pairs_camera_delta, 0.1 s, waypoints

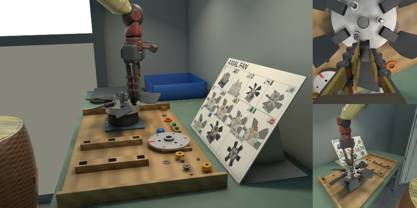R -79 -46 1031, 2 96 27, 35 -26 90, 19. Base. Camera 387, -3 -96 -28

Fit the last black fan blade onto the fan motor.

position x=-1 y=+5 z=+0 grip=-8 | base forward=+0 left=+0 turn_left=+0.0
